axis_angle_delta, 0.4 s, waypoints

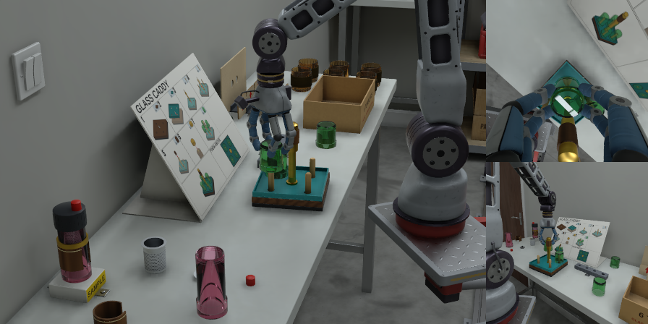R 658 -139 960, 0 0 -100, 27 -96 0, 33, tips 19 -24 146, 18 25 146, -18 27 146, -18 -26 146. Base. Camera 1241 1463 1672, -28 -87 -40, -95 31 -2

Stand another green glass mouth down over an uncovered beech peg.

position: 0.2 0.0 -3.9; gripper: 1.9; thumb: 0.0 1.1 -0.4; index: 0.0 -1.7 -0.5; middle: 0.0 -1.7 -0.5; ring: 0.0 1.7 -0.5
base: 0.0 0.0 0.0
